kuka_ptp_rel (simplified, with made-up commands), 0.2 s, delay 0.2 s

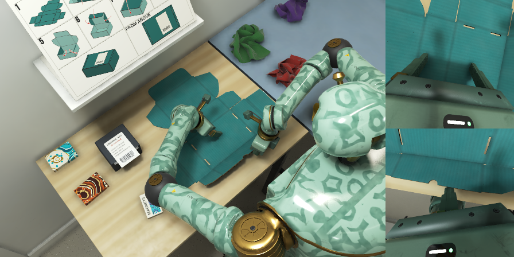R joints 76 29 -103 125 83 -87 107, 306 -47 58, 2 18 -98, 33 -93 -16, 0. L joints 70 19 -90 73 105 -58 -28, 510 -4 18, 0 -51 -86, -100 0 0, 101. Torso joints 324. Base. Camera 26 423 1253, 37 -27 -89, -63 -78 -3

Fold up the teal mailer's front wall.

R: PTP_REL {A1 1.24, A2 -0.88, A3 0.47, A4 -5.39, A5 3.79, A6 -1.29, A7 -11.78}
R: GRIP(0.2)
L: PTP_REL {A1 0.08, A2 0.01, A3 -0.10, A4 0.25, A5 -0.21, A6 0.04, A7 0.34}
L: GRIP(101.0)
